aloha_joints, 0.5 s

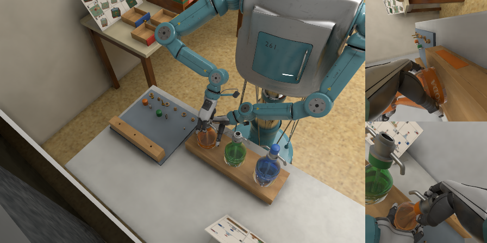R joints 60 48 -97 124 14 -80 97, 395 -180 928, 2 0 -100, 99 -12 2, 39, tips 13 19 124, 25 73 125, 6 74 126. L joints 39 -3 -97 64 -35 -26 19, 391 -180 822, 80 -16 -57, 19 98 0, 96, tips 14 11 123, 22 -103 125, 4 -100 126. Torso joints 420. Base. Camera 970 132 1896, -46 -35 -82, -50 86 -9
[0.673, -0.058, -1.701, 1.111, -0.612, -0.451, 0.335, 1.00, 0.014, 0.011, 0.123, 0.022, -0.103, 0.125, 0.004, -0.100, 0.126, 1.041, 0.832, -1.685, 2.170, 0.246, -1.400, 1.685, 0.40, 0.013, 0.019, 0.124, 0.025, 0.073, 0.125, 0.006, 0.074, 0.126, 0.420, 0.000, 0.000, 0.000]

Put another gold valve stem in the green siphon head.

[0.672, -0.060, -1.701, 1.111, -0.610, -0.454, 0.333, 1.00, 0.015, 0.021, 0.118, 0.021, -0.116, 0.119, 0.004, -0.113, 0.122, 1.040, 0.831, -1.685, 2.170, 0.247, -1.403, 1.686, 0.63, 0.015, 0.009, 0.124, 0.024, 0.085, 0.125, 0.006, 0.085, 0.126, 0.420, 0.000, 0.000, 0.000]
